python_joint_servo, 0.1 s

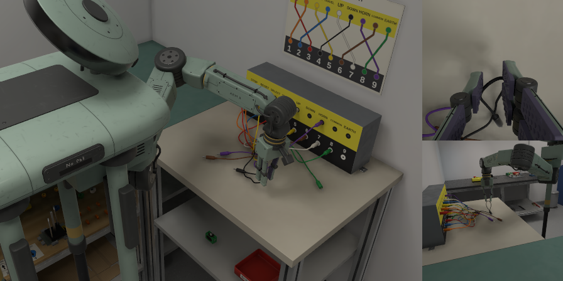R joints -39 110 86 120 -107 -90 -158, 609 -139 71, 3 10 -99, -97 22 0, 21. Torso joints 619. Base. Camera -312 -833 997, 57 58 -58, 73 -68 3
arm.servo_j([-0.677, 1.913, 1.492, 2.089, -1.865, -1.566, -2.756])
arm.gripper.move(0.021)
torso.move(0.619)
base.move(0.000, 0.000, 0.000)

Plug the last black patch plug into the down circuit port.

arm.servo_j([-0.687, 1.914, 1.489, 2.091, -1.867, -1.568, -2.758])
